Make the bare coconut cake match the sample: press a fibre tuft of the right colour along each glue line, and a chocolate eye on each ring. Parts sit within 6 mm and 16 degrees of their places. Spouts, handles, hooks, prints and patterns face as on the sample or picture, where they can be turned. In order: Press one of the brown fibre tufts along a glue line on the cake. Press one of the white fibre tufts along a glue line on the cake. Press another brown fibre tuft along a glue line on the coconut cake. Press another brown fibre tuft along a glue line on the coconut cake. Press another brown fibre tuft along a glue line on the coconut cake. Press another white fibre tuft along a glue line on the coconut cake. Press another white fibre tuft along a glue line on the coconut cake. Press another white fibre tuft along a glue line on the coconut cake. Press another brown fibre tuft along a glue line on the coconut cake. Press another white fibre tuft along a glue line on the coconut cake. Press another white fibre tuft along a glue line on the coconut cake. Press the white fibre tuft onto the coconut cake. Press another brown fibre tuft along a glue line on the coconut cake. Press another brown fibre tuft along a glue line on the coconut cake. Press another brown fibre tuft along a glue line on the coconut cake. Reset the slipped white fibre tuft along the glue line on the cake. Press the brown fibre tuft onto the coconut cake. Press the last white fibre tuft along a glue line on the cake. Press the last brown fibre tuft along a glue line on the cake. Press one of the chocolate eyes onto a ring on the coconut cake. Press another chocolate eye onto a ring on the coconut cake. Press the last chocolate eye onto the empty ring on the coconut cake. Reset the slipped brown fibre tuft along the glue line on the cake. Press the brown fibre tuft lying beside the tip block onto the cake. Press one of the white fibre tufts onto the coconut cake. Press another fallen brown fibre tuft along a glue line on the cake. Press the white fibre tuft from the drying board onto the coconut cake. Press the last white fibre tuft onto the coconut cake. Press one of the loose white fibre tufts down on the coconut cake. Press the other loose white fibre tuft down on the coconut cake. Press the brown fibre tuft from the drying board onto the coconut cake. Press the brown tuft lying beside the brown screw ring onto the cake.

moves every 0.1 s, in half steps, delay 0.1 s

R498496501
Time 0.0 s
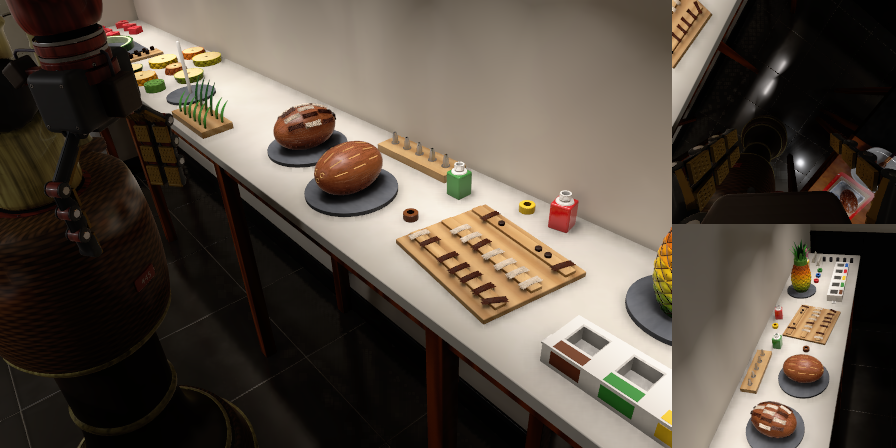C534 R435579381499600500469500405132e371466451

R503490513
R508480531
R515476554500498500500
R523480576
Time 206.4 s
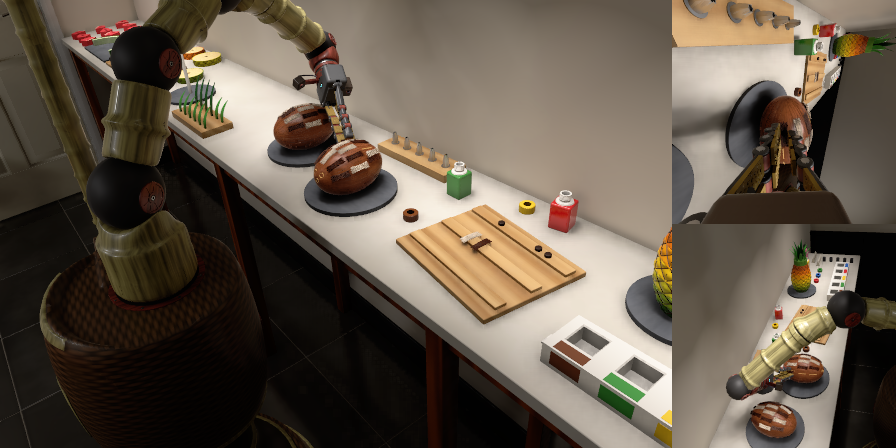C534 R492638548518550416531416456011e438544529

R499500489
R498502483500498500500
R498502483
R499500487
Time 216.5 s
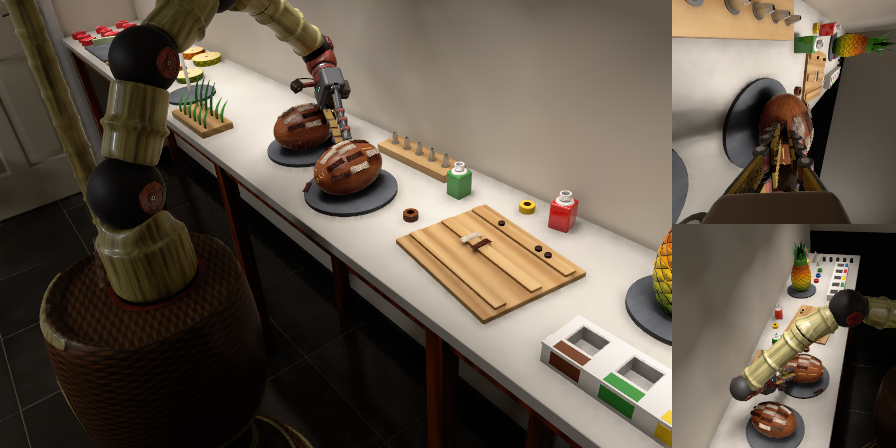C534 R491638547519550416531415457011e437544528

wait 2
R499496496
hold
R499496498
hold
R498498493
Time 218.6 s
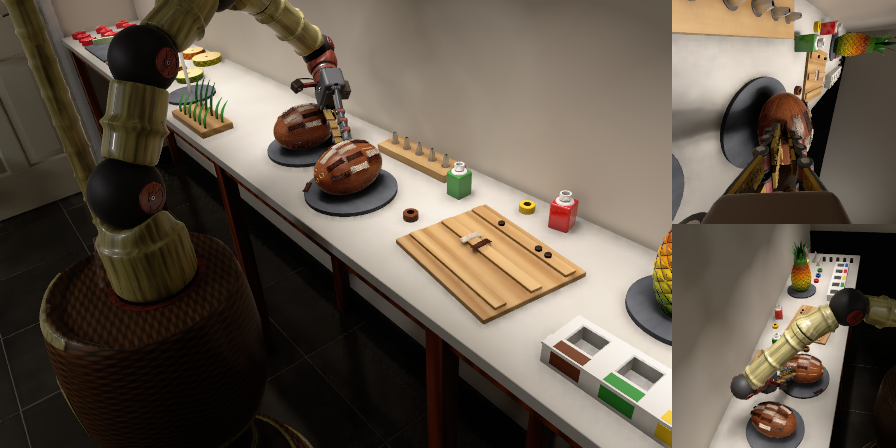C534 R491638545519550416532416457011e437543527

hold
hold
hold
hold
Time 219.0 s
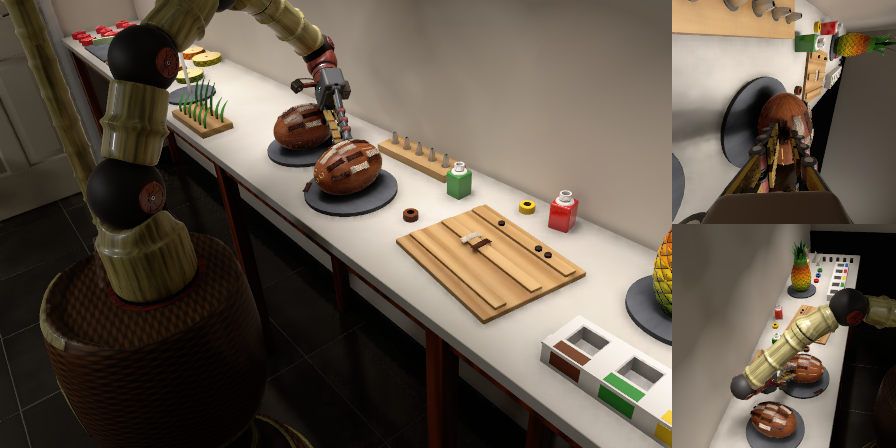C534 R491639545519550416532416457018e437543527

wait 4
R496490507
R496484515
R498480514507500504500
R503478505512500509500
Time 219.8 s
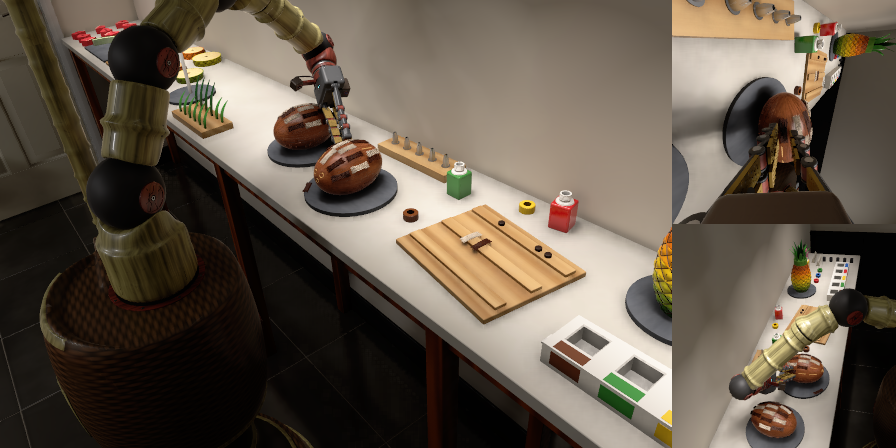C534 R491637548518551416532416456018e437542527

R509474496519500513500
R515472491523500516500
R518470488526500519500
R519474484527500522500
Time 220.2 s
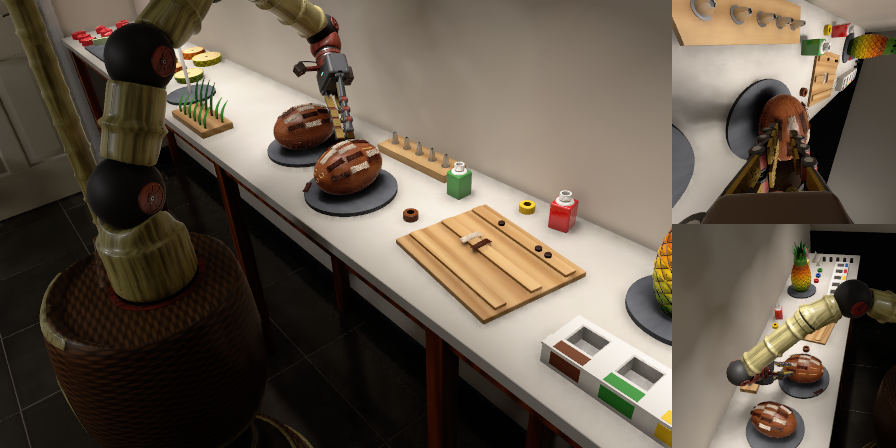C534 R493633548513562423539425446018e437537522

R521476483529500522500
R521478483529500522500
R519480482527500522500
R519484482527500522500
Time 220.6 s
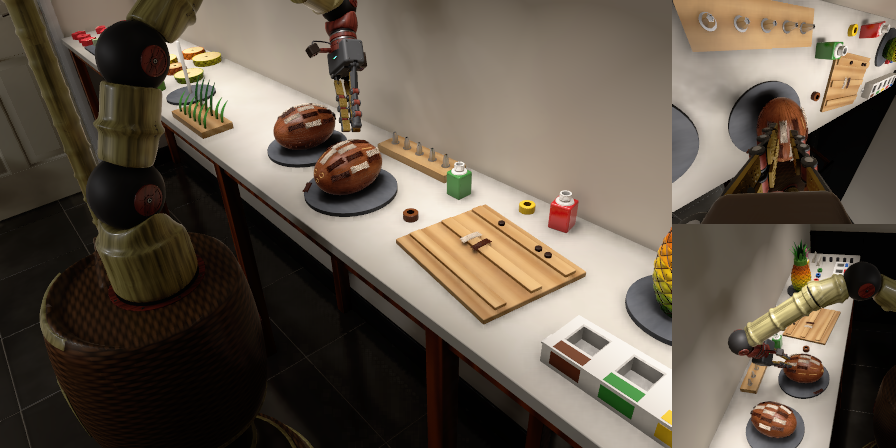C534 R498628544500580440551449431018e440527508

R519486482527500522500
R520486480529500522500
R520488480529500522500
R522488481527500522500
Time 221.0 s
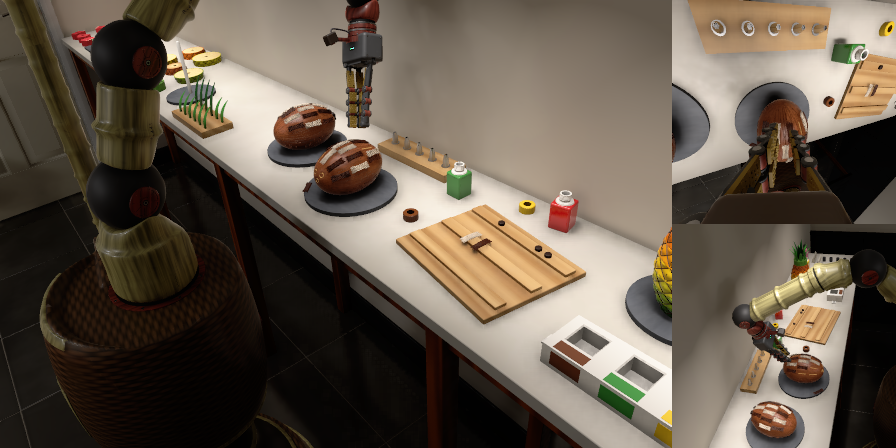C534 R503625541485590459557474423018e444523499

R522490479527500522500
R520494478527500522500
R520496478527500522500
R520498478527500522500
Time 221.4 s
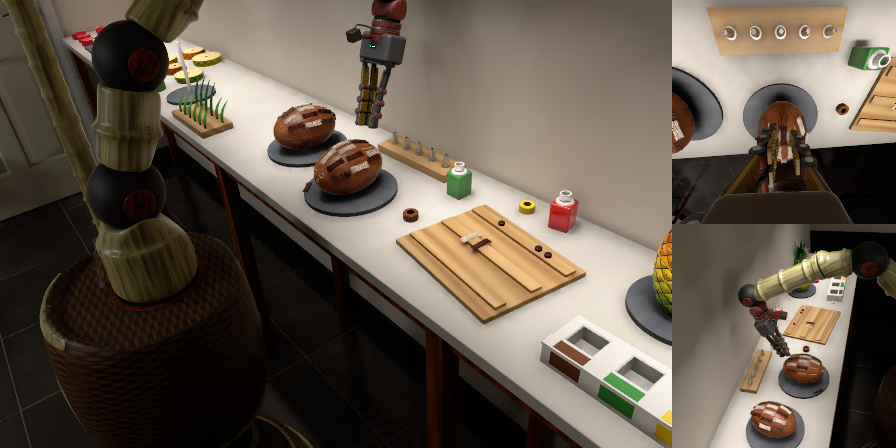C534 R507624537470593478560500420018e450523492

R520502478527500522500
R520504478529500522500
R520508478529500522500
R520510478527500522500
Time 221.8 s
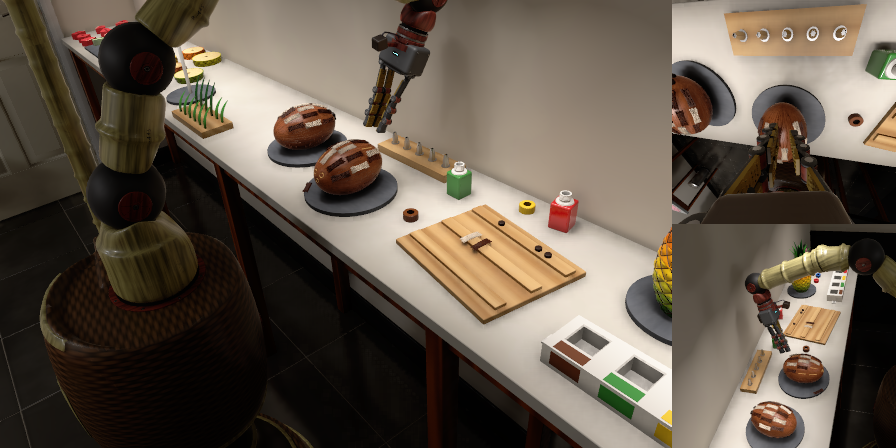C534 R512625533456590495558524422018e456525487

R518516480527500522500
R515520481527500522500
R511524482526500519500
R508524486522500518500
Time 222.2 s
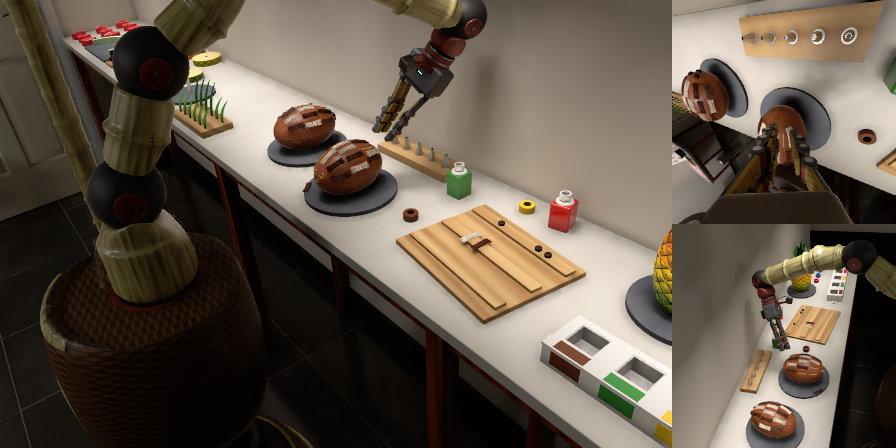C534 R516630529441579516551552431018e468533482

R502518492517500513500
R497514495512500509500
R494506498
R496502499501500502500
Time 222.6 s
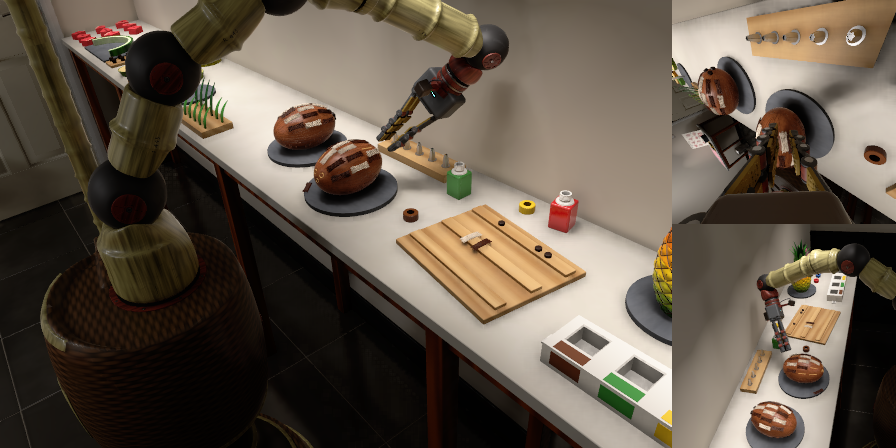C534 R517634527434571524545564438018e473538480

hold
R499498498
hold
hold
hold
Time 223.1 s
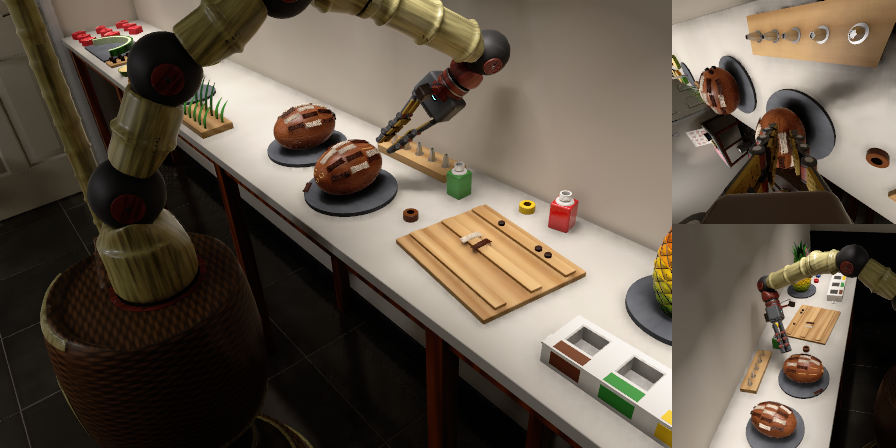C534 R517634528433570525545564438018e473538480

hold
hold
R496496499
hold
R498498499
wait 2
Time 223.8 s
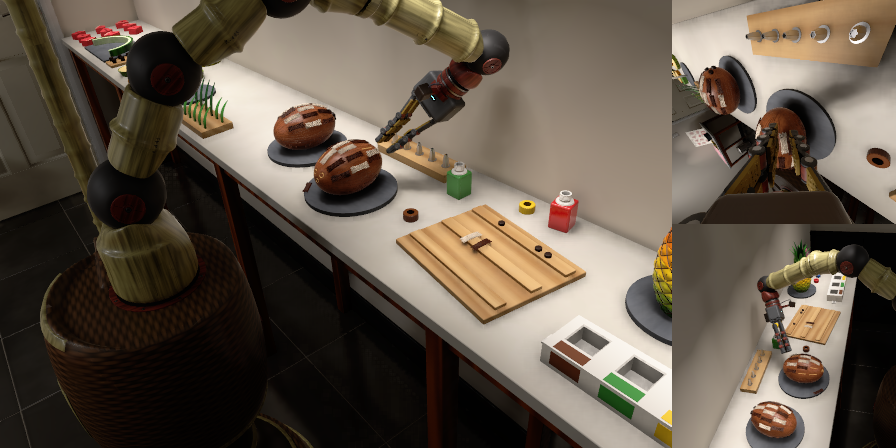C534 R517635528433570525545564438018e473538480

R499496498
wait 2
R493502504508498502503
R487506509514498504500
R488508507
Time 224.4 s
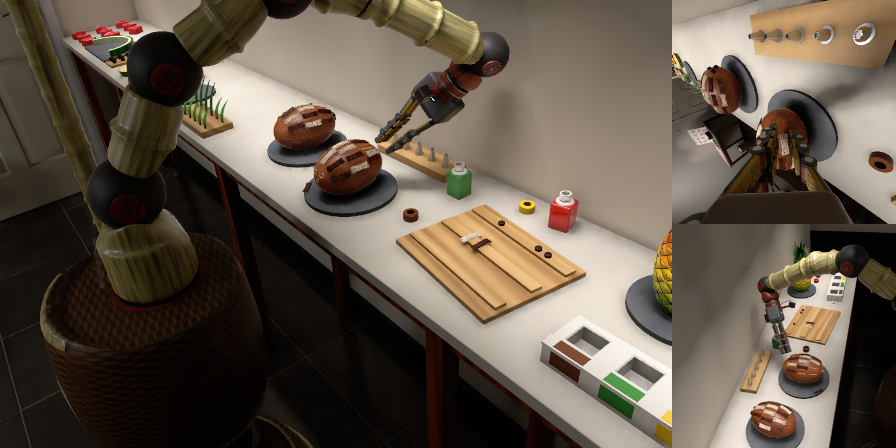C534 R516635529432569526545567441018e474538480

R491504504
hold
R496498499
hold
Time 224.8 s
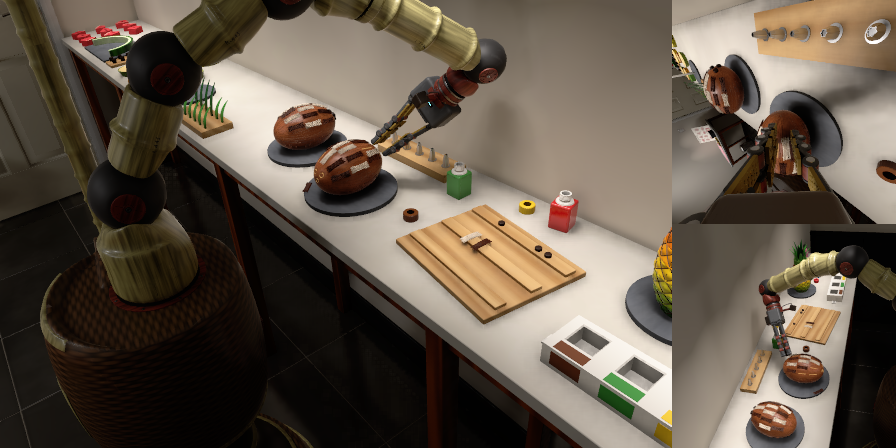C534 R514637530432568528544569442021e474539480

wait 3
R499498498
R496500499502500501500
hold
R496500499
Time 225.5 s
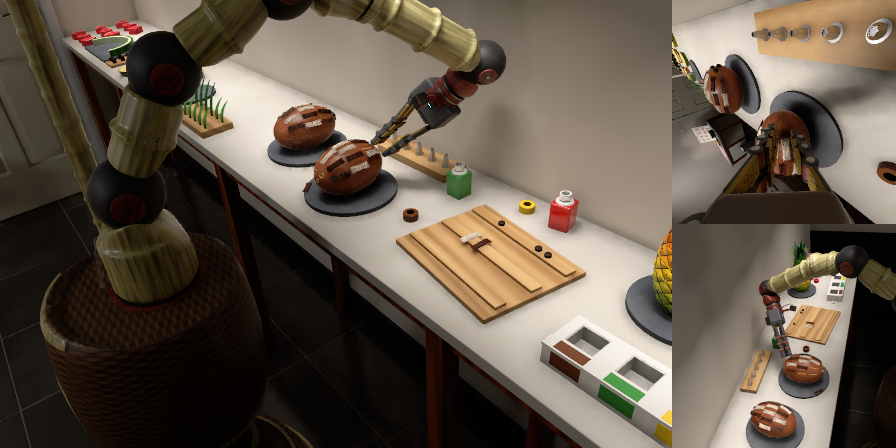C534 R514637530432567528544569443021e474539480

hold
R496500499
R496498499
R494498498
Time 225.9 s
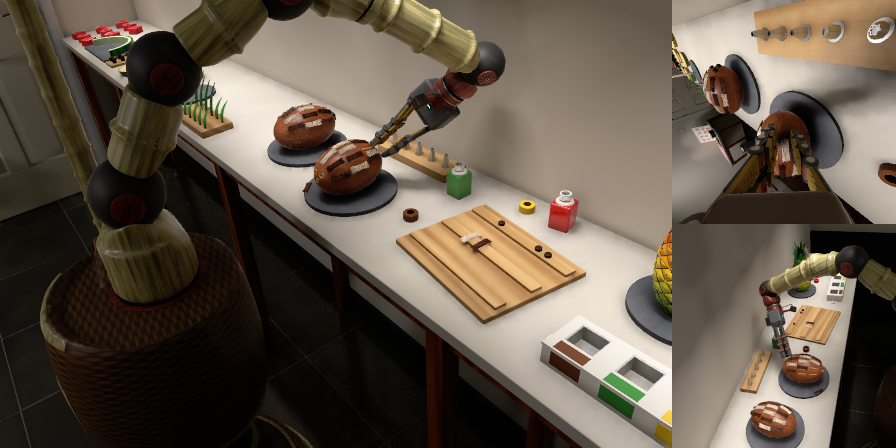C534 R514638530432567528544569443021e474539480

R494498498
R496500499
R496500499
R496500499
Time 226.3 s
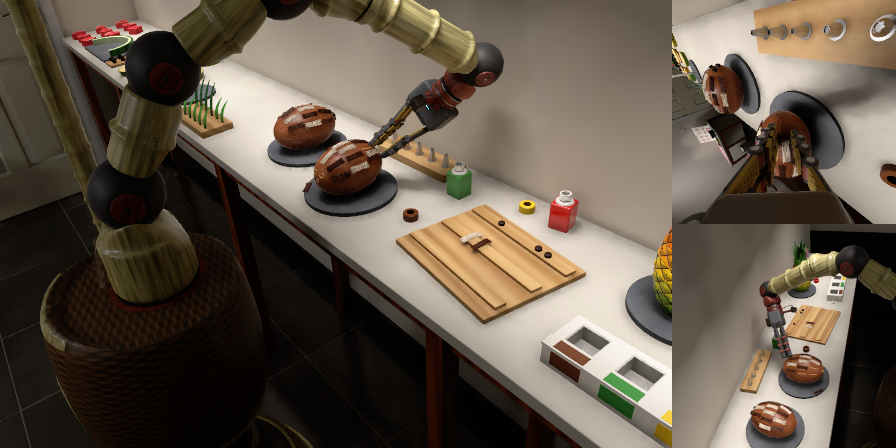C534 R513638530432567528544569443021e473539480

R496498499
R499496498
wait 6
R500496500
hold
hold
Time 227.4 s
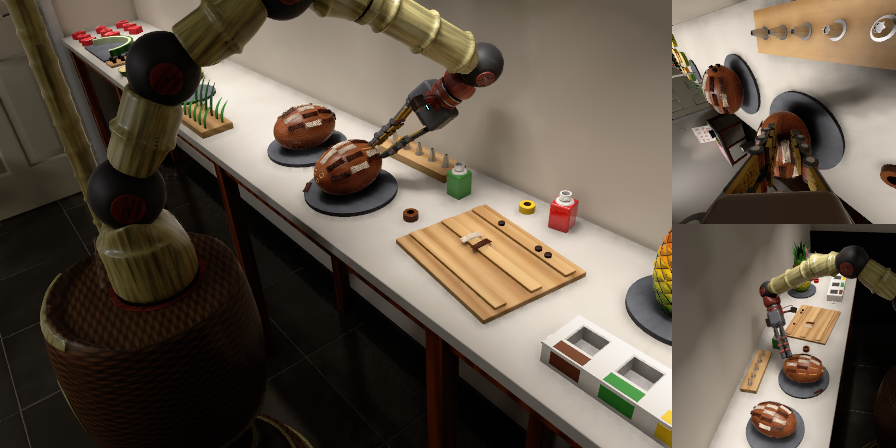C534 R513638530432567528544569443021e474539481

hold
hold
hold
R496498499
R496500499
hold
R499498498
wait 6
R499496498500500500488
hold
hold
hold
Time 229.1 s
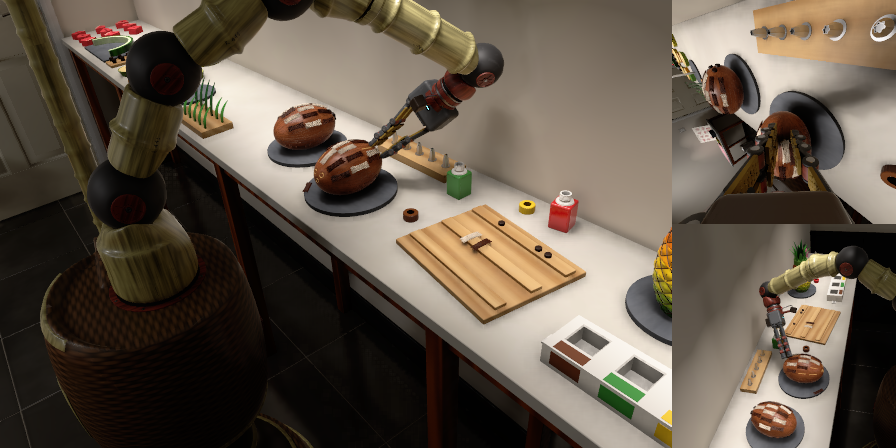C534 R513638530432567528544569443021e474539481

hold
hold
hold
hold
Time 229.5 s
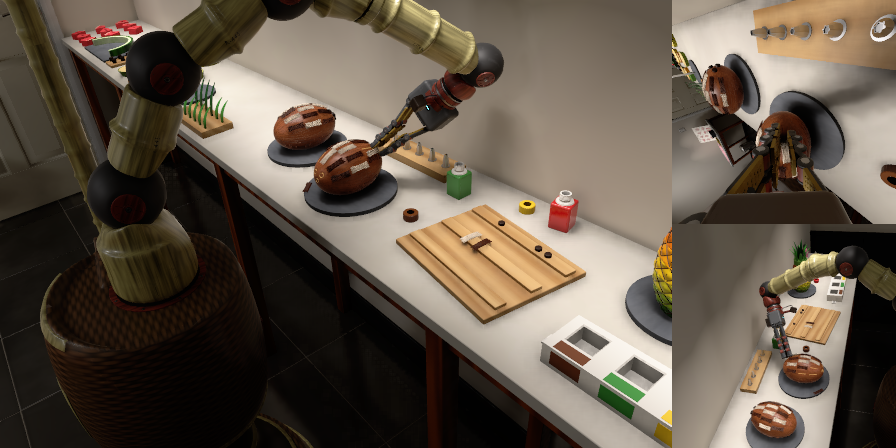C534 R513638530432567528544569443011e474539481

hold
R503494497
R505490495
R508486494
R510484492
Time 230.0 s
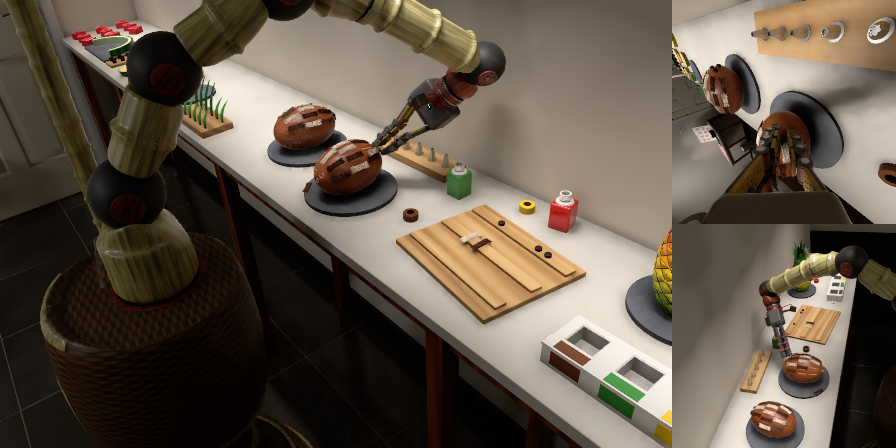C534 R514637530431567528544569443011e474539480

R512484493
R512486495
R505490495
R501492496
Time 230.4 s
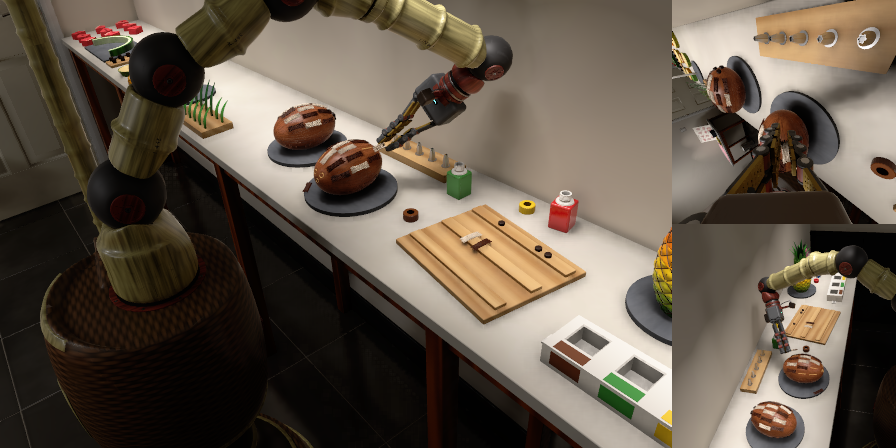C534 R517634529432567528544569443011e475539480

hold
hold
hold
R513490483497502495500
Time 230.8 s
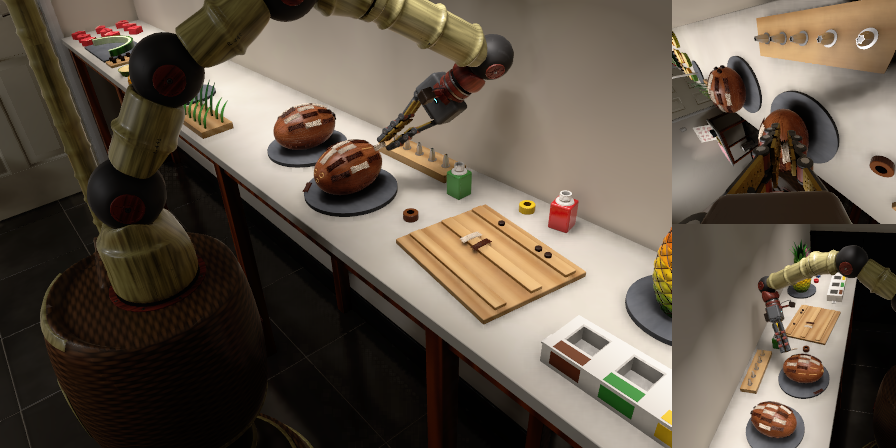C534 R517634529432567528544569443011e475539480

R526484463493506488500
R530486440488510482500
R529496421485512478500
R527504414484514475500
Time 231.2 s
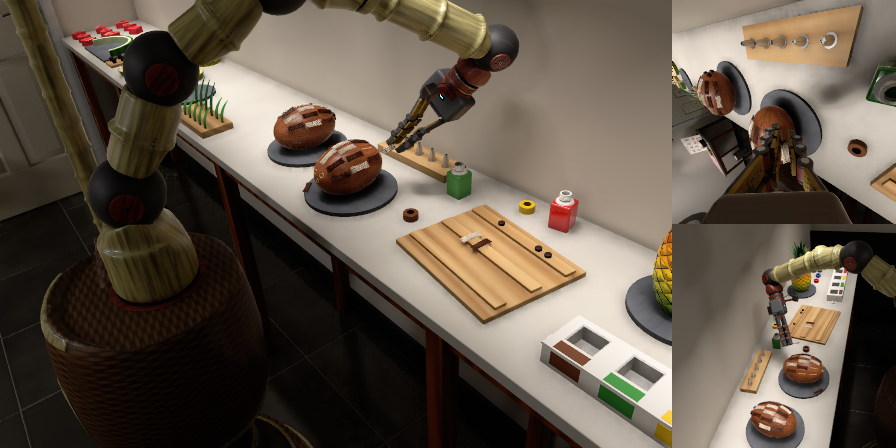C534 R523633517442577527548559434011e471534474

R523508413480514472500
R518514416479516470500
R515516419479516470500
R514518421479516470500
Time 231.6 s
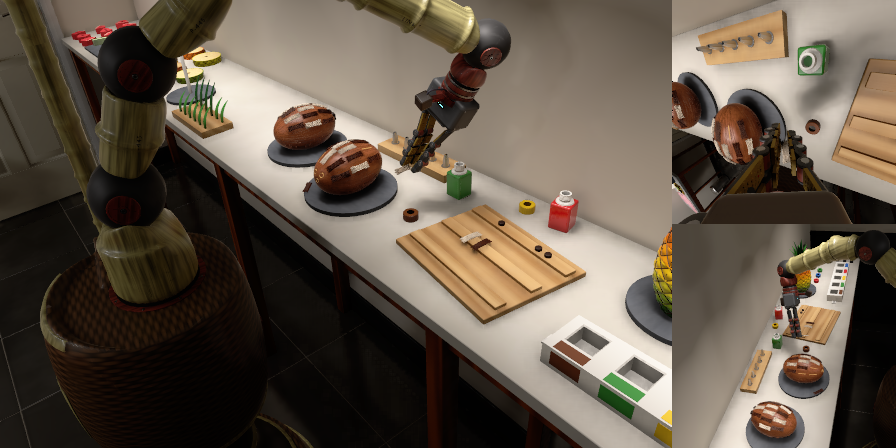C534 R528636499463590521549538422011e461525466

R514520423479516470500
R514524421479516470500
R515530419478516472500
R514536423480514472500
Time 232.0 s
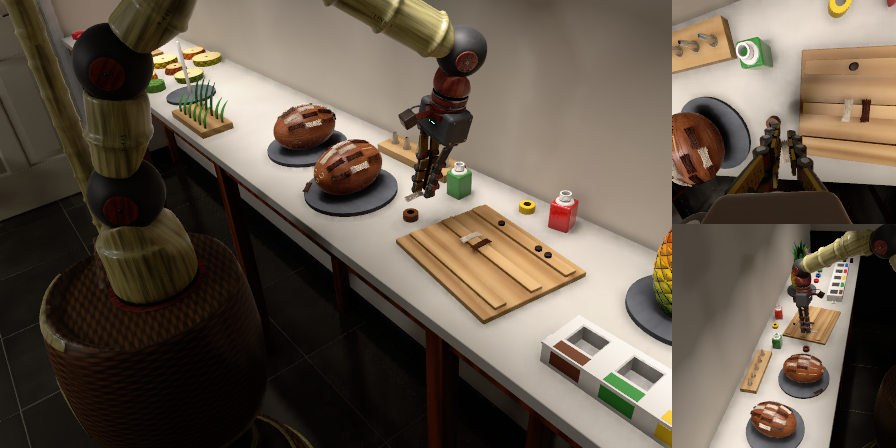C534 R531642481485598510545516412011e452520462

R512540431484512475500
R509536451488508482500
R505530472490506489500
R501520488
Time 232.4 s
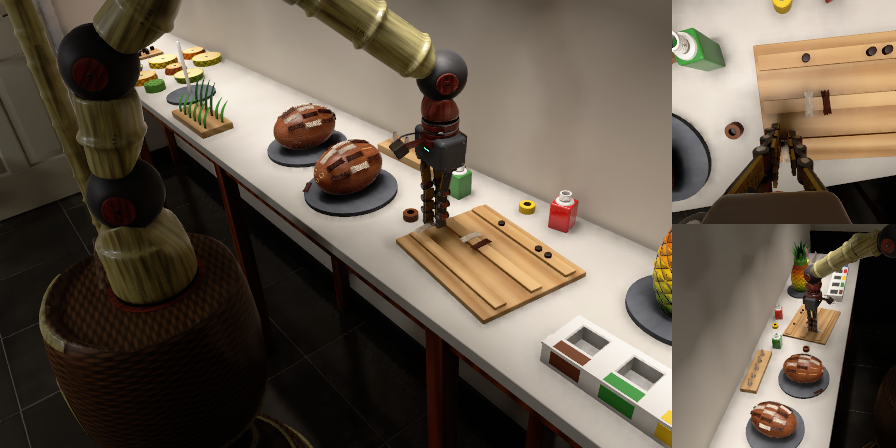C534 R534650470499600502540502408011e449520460

R497512497497502497500
R496506499
R498506499
R498508499
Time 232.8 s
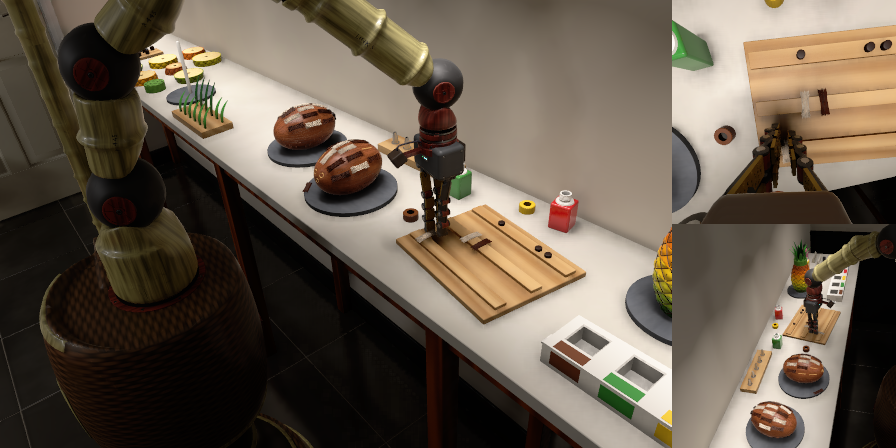C534 R533653470500600500539500408011e449520460

R498506499
R498502499
hold
hold
hold
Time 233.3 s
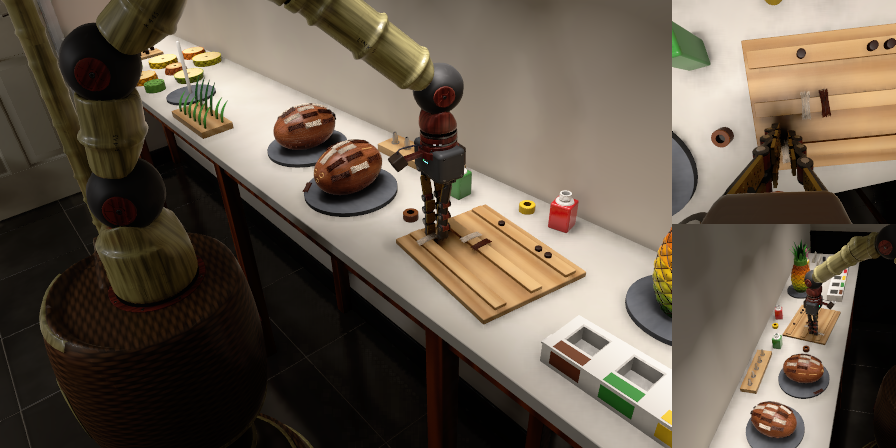C534 R534654470500600500539500408011e450521460

R498496499500500500508
hold
hold
hold
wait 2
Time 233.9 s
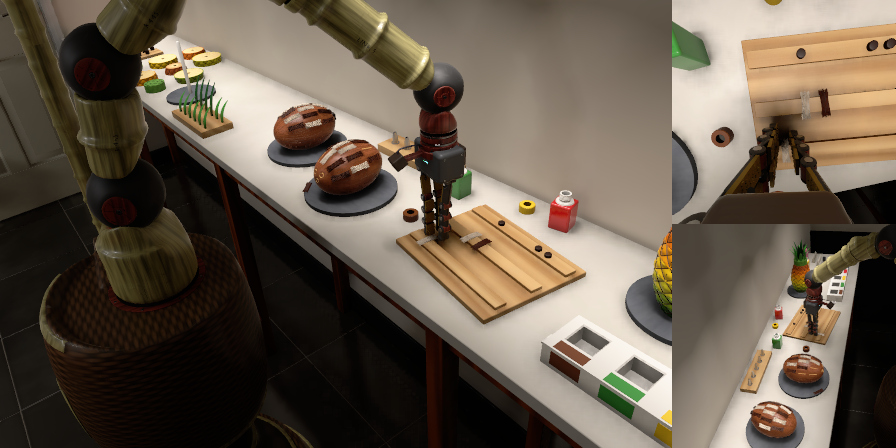C534 R534654470500600500539500408019e450521460

R498492501
R498484501
R491480496502498501503
R480480489504494501500
